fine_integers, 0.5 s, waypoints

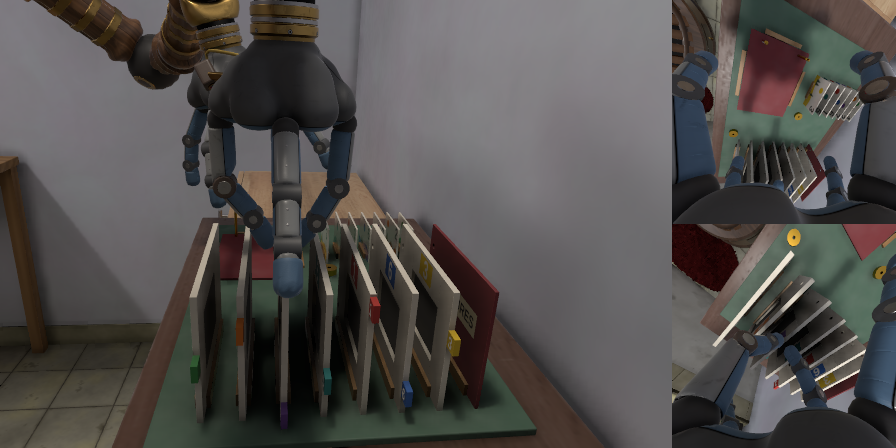R 625 -170 1043, 0 0 -100, 100 0 0, 8, tips 0 -14 179, 146 0 158, 0 14 179, -146 0 158. L 592 108 1037, 26 0 -97, 40 91 11, 195, tips 0 118 175, 118 0 174, 0 -118 174, -118 0 174. Base. Camera 613 -627 1217, 13 93 -34, 99 -12 5
62491,-16982,104281,22142,22245,19,843,0,-1423,17915,14594,2,15752,0,1380,17895,-14595,2,15751,59198,10792,103661,6164,28194,878,19540,0,11773,17451,11756,1,17440,-2,-11753,17437,-11755,1,17436,0,0,0

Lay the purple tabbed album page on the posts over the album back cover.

62475,-17138,101750,22144,22246,26,856,0,-1409,17909,14587,2,15759,0,1415,17913,-14589,2,15757,59199,10786,103649,6167,28192,881,19540,0,11765,17455,11819,0,17460,-2,-11720,17459,-11722,1,17459,-4,-2,-1
